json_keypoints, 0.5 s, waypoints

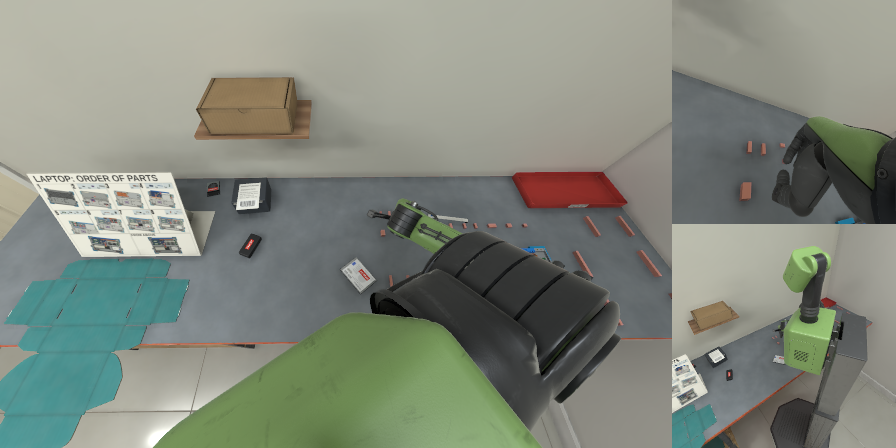R 342 -416 75, 5 -3 -100, 51 -86 6, 4, tips 18 33 106, 18 61 108, 7 44 74, -10 40 66. Base. Camera 108 -36 726, 44 -27 -86, -53 -85 0
{"arm": {"points": [335.6, -412.4, 195.2, 336.0, -406.0, 74.8, 348.2, -426.7, 76.1], "thumb": [17.7, 33.0, 106.0], "index": [18.0, 60.5, 108.0], "middle": [6.5, 43.6, 74.2], "ring": [-10.2, 40.2, 66.3]}, "base": [0.0, 0.0, 0.000]}

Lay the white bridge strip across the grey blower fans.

{"arm": {"points": [336.3, -411.3, 195.0, 336.5, -405.1, 74.6, 349.1, -425.8, 75.9], "thumb": [17.8, 32.8, 106.2], "index": [17.8, 60.7, 108.1], "middle": [6.5, 43.5, 74.4], "ring": [-10.2, 40.2, 65.5]}, "base": [3.0, 0.0, -0.017]}
